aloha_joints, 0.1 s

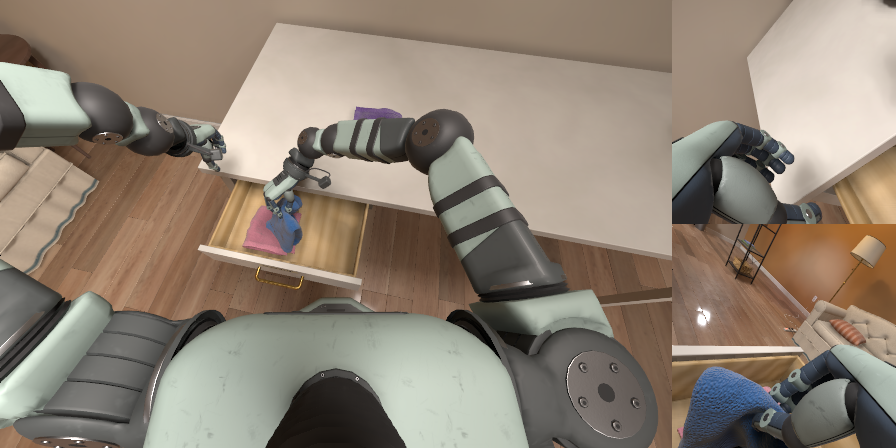R joints 95 -9 45 63 -6 -55 -81, 399 147 824, -36 5 -93, -36 91 19, 4, tips 15 24 105, 18 41 105, 3 40 106, -11 38 102. L joints 154 32 7 124 21 9 -23, 486 277 942, -1 0 -100, -100 0 1, 40, tips 13 -13 104, 18 -66 105, 4 -66 105, -10 -66 102. Torso joints 688. Base. Head 0 66. Camera 114 2 1398, 41 0 -91, 0 -100 0
[2.690, 0.564, 0.129, 2.165, 0.373, 0.150, -0.398, 0.50, 0.013, -0.013, 0.104, 0.018, -0.066, 0.105, 0.004, -0.066, 0.105, -0.010, -0.066, 0.102, 1.659, -0.149, 0.782, 1.095, -0.112, -0.957, -1.409, 0.05, 0.015, 0.024, 0.105, 0.018, 0.041, 0.105, 0.003, 0.040, 0.106, -0.011, 0.038, 0.102, 0.688, 0.000, 0.000, 0.000, -0.001, 1.150]

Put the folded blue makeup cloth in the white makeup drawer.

[2.690, 0.564, 0.129, 2.165, 0.373, 0.150, -0.398, 0.51, 0.013, -0.012, 0.105, 0.018, -0.066, 0.105, 0.004, -0.066, 0.105, -0.010, -0.066, 0.102, 1.697, -0.127, 0.745, 1.184, -0.116, -0.895, -1.433, 0.00, 0.017, 0.061, 0.088, 0.014, 0.019, 0.094, 0.005, 0.029, 0.099, -0.011, 0.038, 0.102, 0.688, 0.000, 0.000, 0.000, -0.001, 1.150]
